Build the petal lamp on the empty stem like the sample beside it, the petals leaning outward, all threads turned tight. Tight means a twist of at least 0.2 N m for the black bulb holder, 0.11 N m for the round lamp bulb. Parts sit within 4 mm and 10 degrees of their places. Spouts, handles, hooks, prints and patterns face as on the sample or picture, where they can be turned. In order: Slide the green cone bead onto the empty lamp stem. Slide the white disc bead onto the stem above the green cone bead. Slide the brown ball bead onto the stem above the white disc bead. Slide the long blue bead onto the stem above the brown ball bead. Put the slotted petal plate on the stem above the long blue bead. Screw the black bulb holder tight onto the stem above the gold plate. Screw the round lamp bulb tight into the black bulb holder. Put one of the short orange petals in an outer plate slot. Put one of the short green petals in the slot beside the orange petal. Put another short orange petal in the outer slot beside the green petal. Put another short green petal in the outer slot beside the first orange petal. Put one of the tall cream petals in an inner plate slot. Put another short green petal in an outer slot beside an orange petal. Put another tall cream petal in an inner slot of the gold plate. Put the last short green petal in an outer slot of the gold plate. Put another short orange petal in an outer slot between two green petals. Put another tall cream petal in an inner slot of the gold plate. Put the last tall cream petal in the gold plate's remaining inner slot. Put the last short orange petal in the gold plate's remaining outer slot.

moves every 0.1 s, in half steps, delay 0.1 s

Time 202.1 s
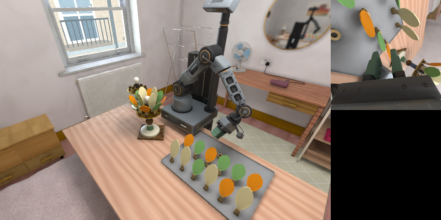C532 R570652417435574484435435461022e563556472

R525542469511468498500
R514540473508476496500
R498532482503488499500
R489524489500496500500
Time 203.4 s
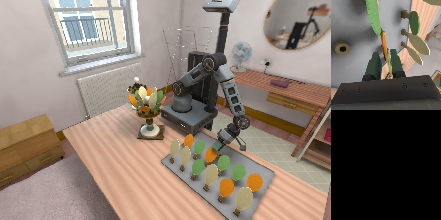C532 R568667409439576477443438446022e566564463

R476532491501500498494
R481524493
R487516495
R492508499
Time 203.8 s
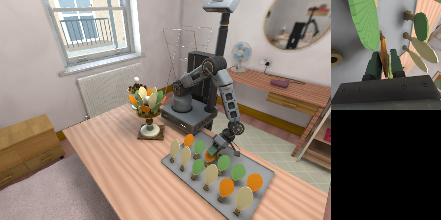C532 R563673407439576477443438446018e565567460

R496502499500500500494
hold
R500500500500500500497
hold
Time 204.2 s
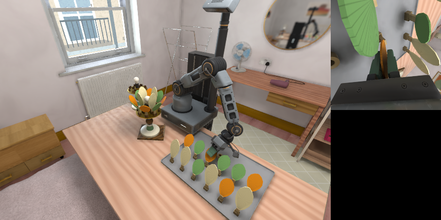C532 R562674407439576477443438446006e565567459

R500498500500500500497
R500498500
hold
hold
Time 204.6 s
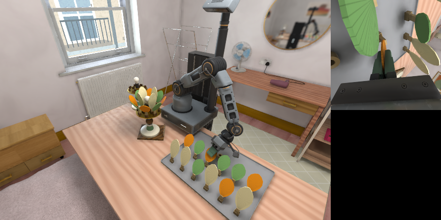C532 R563674407439576477443439446002e565567459

R500492500
R500482500497500501504
R501470503
R501460503500500500500
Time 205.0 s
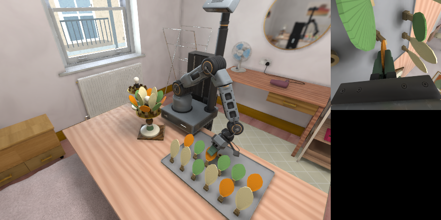C532 R563670407439576477443438446002e564565461

R494458504500502500500
R485458507500508500500
R466452511499518502500
R449446517497528501500
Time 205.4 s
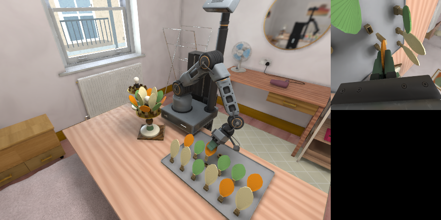C532 R559660409438576481440438450002e560559466

R437438521497534501500
R430434523497536501500
R427432524497538503500
R427430524497538503500
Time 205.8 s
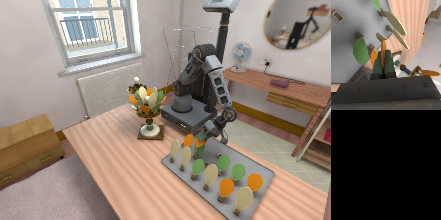C532 R544646414434575496429436470002e550551472

R430430523497538501500
R430432523497538501500
R430432523497538503500
R430432523497538503500
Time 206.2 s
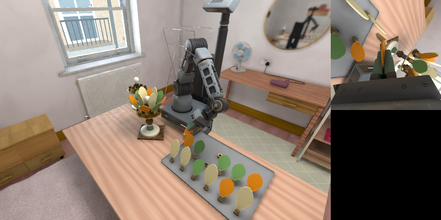C532 R529631419435575513424435492002e541546479

R431432523497538503500
R431432523499538504500
R433436524499538502500
R433440526497538501500
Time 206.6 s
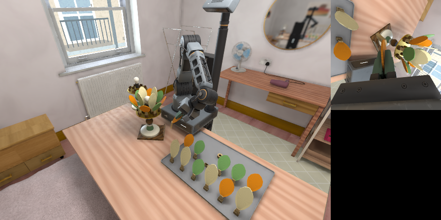C532 R513617424440575530426435515002e535543485

R434442529497538503500
R435446531497536503500
R435452531497536503500
R436456534497538503500
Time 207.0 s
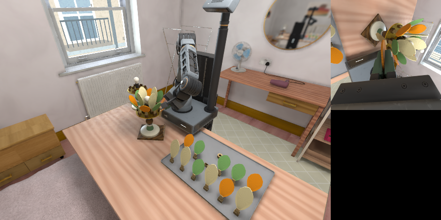C532 R499605431450575543434435537002e530542490

R437460536497538501500
R437464536497536501500
R438468539497536503500
R440472541497538503500
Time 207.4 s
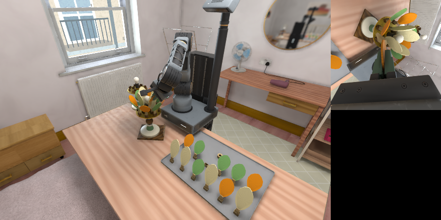C532 R485597439464576554448435556002e527541492

R439476543496538500500
R438482545496536500500
R439486548497536503500
R442488551497538503500
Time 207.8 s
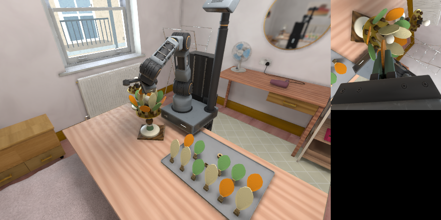C532 R471592449479578560467437571002e523542493

R442492551497538501500
R442498553496536500500
R443502555495536502500
R445504556495536502500
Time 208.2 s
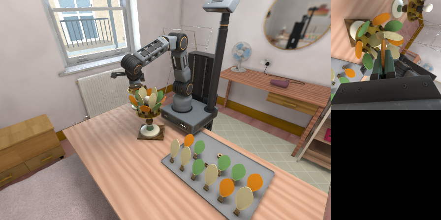C532 R459592461496580560489440579002e517542493

R444510558497536501500
R444514558497536501500
R445518561495536502500
R446520563495536502500
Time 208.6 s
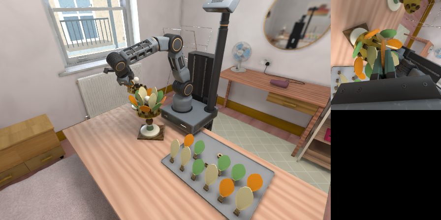C532 R447595474512582556512442581002e510544494

R446522563496536500500
R448524564496538500500
R450526565495536502500
R455524564495536502500
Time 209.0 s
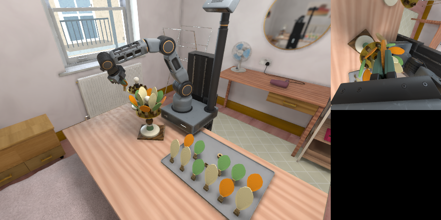C532 R435600488527584547535446576002e500547496

R457524563497536503500
R460522562497536501500
R465522559496536500500
R467522558496536500500
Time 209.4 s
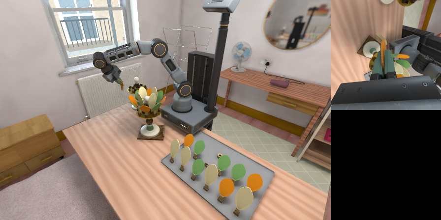C532 R426605502538586535555448565002e490552501

R469520559496536500500
R471518560496538500500
R476518559495538502500
R479518556497536501500
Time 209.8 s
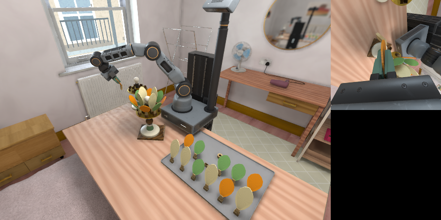C532 R420609515545587520572451549002e482557508

R482516555497536501500
R483514556496536500500
R488514555496536500500
R492514555497538501500
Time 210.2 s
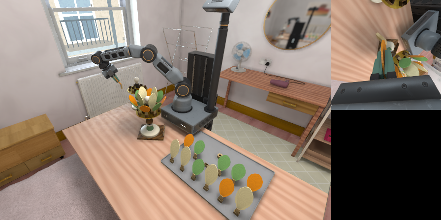C532 R416612527549587504583452529002e476563516

R495512554497538501500
R497510554496536500500
R499510553496536500500
R503508550496538500500
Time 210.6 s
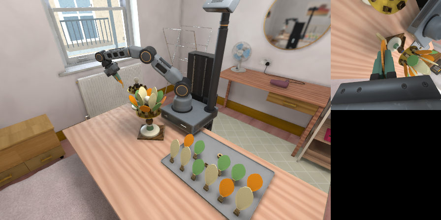C532 R416615539547587488588453505002e474567524

R507508550496538499500
R509508550498536499500
R511508551497536501500
R515506551496538500500
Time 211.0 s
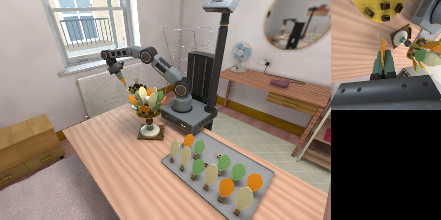C532 R417617550541587473586453481002e475568532

R517504551496538500500
R518504549496538499500
R518504549496538499500
R518504549496536499500
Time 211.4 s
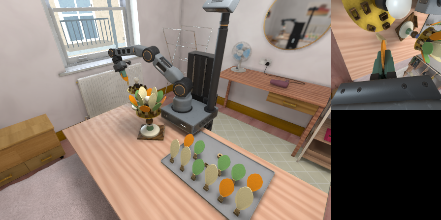C532 R421618561532585459577451459002e479569540

R518504549497536501500
R517504551497538501500
R519504552496538499500
R517504551496538499500
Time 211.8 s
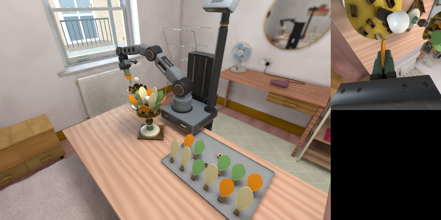C532 R425619573519584449563450440002e483569547

R517504551496538500500
R518504549496536500500
R515506546498532499500
R511510538498528499500
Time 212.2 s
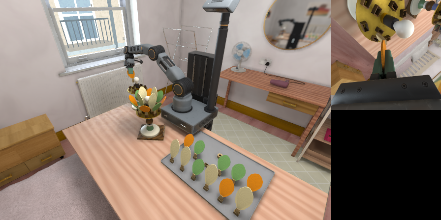C532 R429620584504583444544448427002e487570553

R508514524498518499500
R505518510
R500512500500502500500
hold
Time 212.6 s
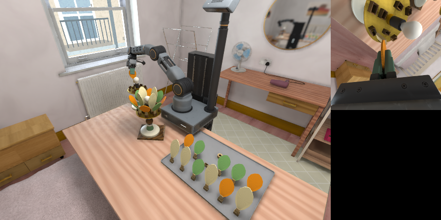C532 R430623587500582442538447424002e488571555

hold
R500500500
R500502500
R502508501
R504516500501498503500
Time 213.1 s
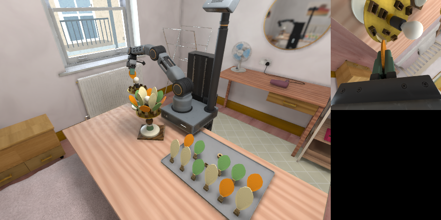C532 R430623587499582443538447424002e488571555

R503520499
R503520499
R500520500
R500518500
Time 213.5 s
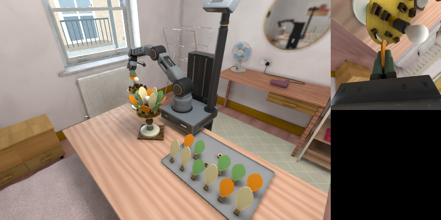C532 R430627587499582443539448424002e488571555

R500518500
R500514500
R500508500
hold
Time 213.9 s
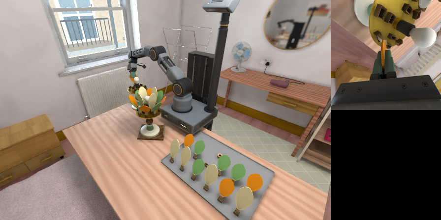C532 R430631587499582443539448424002e488572555

R501502498
hold
hold
R500502500500500500520
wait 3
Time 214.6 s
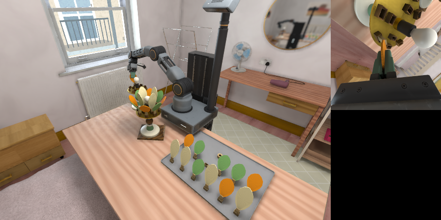C532 R430631587499582443539448424006e488572555

hold
hold
hold
R499502502
R499502508
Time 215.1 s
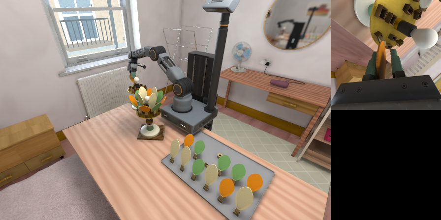C532 R430631587499582443539448424022e488572555

R510494519
R525480531
R540468543
R543464544
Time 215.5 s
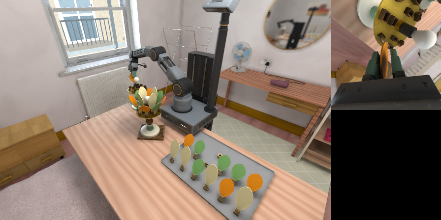C532 R434628592499582443539448424022e490573558

R536468530500496500500
R524472509499492502500
R516470480500486506500
R514466458503478510500
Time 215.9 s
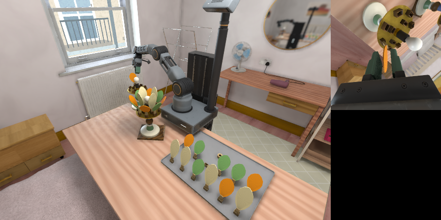C532 R441622597500582443543448426022e494570558

R512458438505470510500
R511452430504466512500
R512450428503466514500
R514450428503466514500
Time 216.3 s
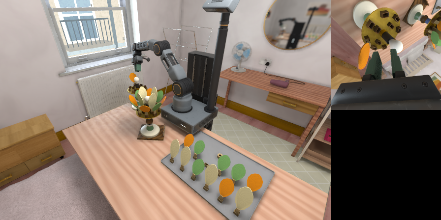C532 R444612583505584446563455436022e498557546

R514450428504464512500
R512450428504464512500
R512450428501464513500
R512450428501464513500
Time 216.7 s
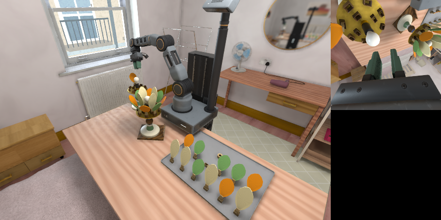C532 R446601567510587451582465454022e505548534

R512450428503466514500
R514452428503466514500
R516456429503466514500
R515460431503466514500
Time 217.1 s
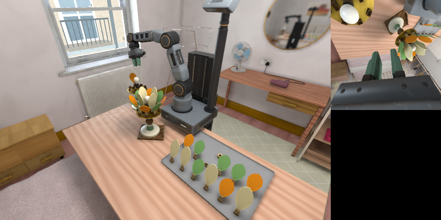C532 R450591551513589456594475477022e513543523

R516464429503466514500
R518468428503466514500
R520470429503466514500
R520472429503466514500
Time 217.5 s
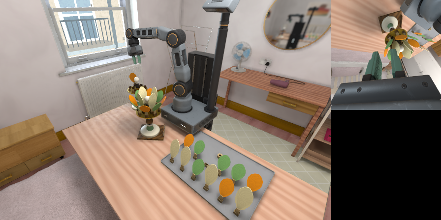C532 R453583536514592463599486502022e523540514

R522478429503466514500
R522482429503466514500
R525484428503466514500
R527488429503466516500
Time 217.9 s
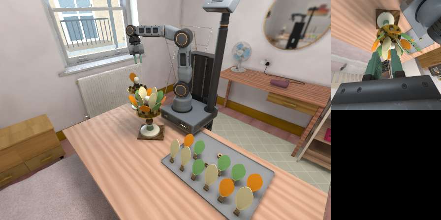C532 R458579520513594470596496528022e534539509

R529492428503466516500
R529496428503466516500
R529500428504466517500
R531504428504466517500
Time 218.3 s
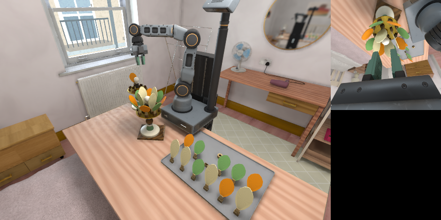C532 R465577504508597475585506552022e546540508

R536508428503466516500
R536512428503468516500
R536516428503468516500
R537520429503468516500
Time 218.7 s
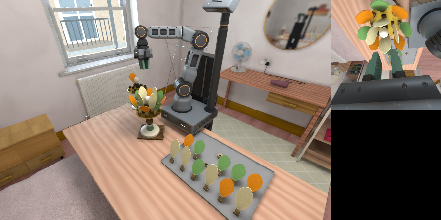C532 R473579488501598480568514572022e555543515

R539522429503466516500
R540524432502466518500
R542526434502468518500
R540526438502468518500
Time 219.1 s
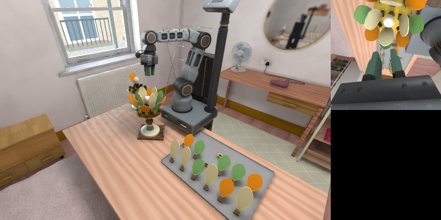C532 R481584473493598482545519587022e557545526

R541528441503468516500
R543528443503468516500
R542528445502466518500
R543528448502466518500
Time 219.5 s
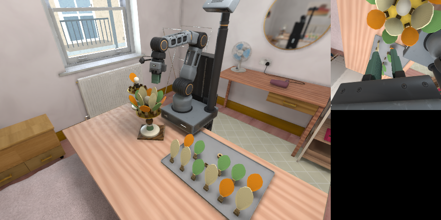C532 R491590460485597482520521596022e552546535

R545530448502466518500
R544530450503468516500
R545530453503468516500
R545532455502466518500
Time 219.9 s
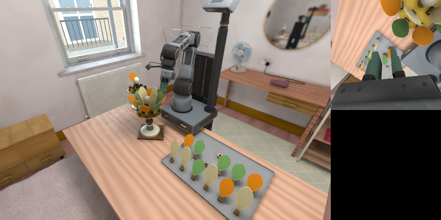C532 R501597449477595479493520598022e542545538

R547532456500466517500
R546532457501466515500
R547532460503466516500
R547532460502466518500
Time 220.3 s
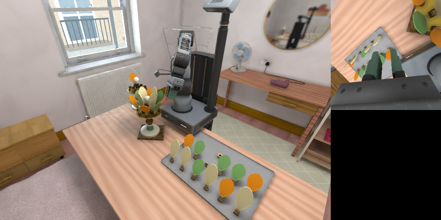C532 R511604440471592474465515593022e534544535

R546532462502466518500
R548532463503466516500
R548532464501468515500
R549532465500468517500
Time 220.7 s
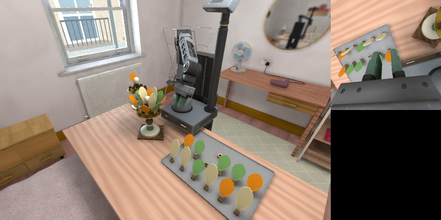C532 R522611431466588467442508581022e530541527

R549532467500466517500
R549534467503466516500
R548534469503466516500
R551534468500466517500
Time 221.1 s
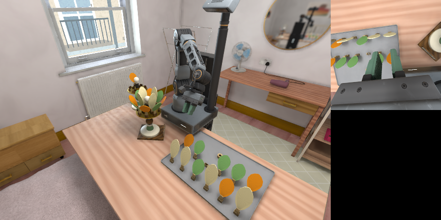C532 R532618424464584459423498564022e530540516

R552534470500466517500
R551534472503466516500
R551534472503466516500
R551534472501466515500
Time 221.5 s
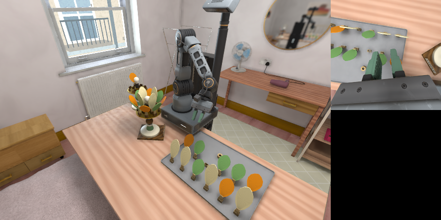C532 R544626417465580451410486542022e534539505

R552534470501466515500
R551534472502466518500
R551534472502466518500
R551534472501466515500
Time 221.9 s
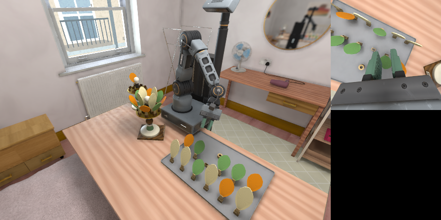C532 R555634411468576443405473518022e541541494

R551534472501466515500
R553534473500466517500
R553536473502466518500
R553536473503466516500
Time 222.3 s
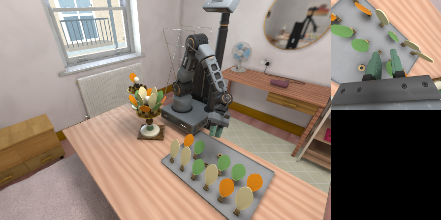C532 R567641405474572436408461493022e548545485

R553534473503466516500
R553534473501466515500
R553534473500466517500
R548532475501468515500
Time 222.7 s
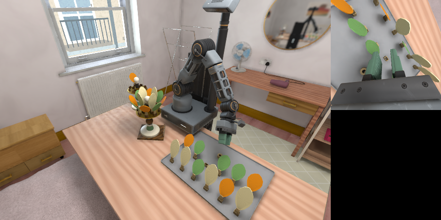C532 R579649399481571432419450470022e556551477

R531520486501480509500
R510506495
hold
R497500501500500500500
